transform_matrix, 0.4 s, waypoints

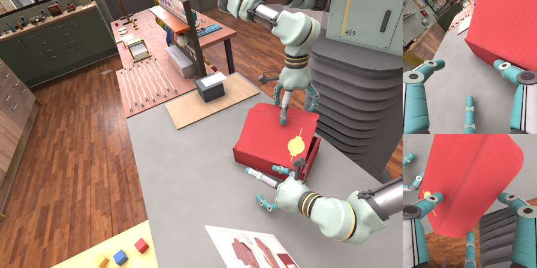R 420 13 158, 14 7 -99, -89 -43 -15, 112, tips 0 -63 147, 55 34 146, -54 33 147. L 623 110 66, 11 -93 -36, -99 -10 -5, 102, tips 0 58 147, 52 -30 147, -51 -30 147. Base. Camera 854 413 650, -22 -70 -68, -85 48 -23
right matrix: 0.431 -0.892 0.137 0.420 -0.903 -0.425 0.066 0.013 -0.001 -0.152 -0.988 0.158; gripper: 0.112; thumb: 0.000 -0.063 0.147; index: 0.055 0.034 0.146; middle: -0.054 0.033 0.147
left matrix: -0.010 -0.994 0.109 0.623 -0.359 -0.099 -0.928 0.110 0.933 -0.048 -0.356 0.066; gripper: 0.102; thumb: 0.000 0.058 0.147; index: 0.052 -0.030 0.147; middle: -0.051 -0.030 0.147
base: 0.000 0.000 0.000

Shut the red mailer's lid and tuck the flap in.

right matrix: 0.429 -0.890 0.151 0.423 -0.903 -0.423 0.077 0.014 -0.004 -0.170 -0.986 0.152; gripper: 0.109; thumb: 0.000 -0.062 0.146; index: 0.054 0.029 0.147; middle: -0.054 0.029 0.146
left matrix: -0.010 -0.994 0.107 0.623 -0.359 -0.097 -0.928 0.108 0.933 -0.048 -0.356 0.066; gripper: 0.104; thumb: 0.000 0.062 0.146; middle: -0.052 -0.030 0.147
base: 0.001 -0.001 0.000
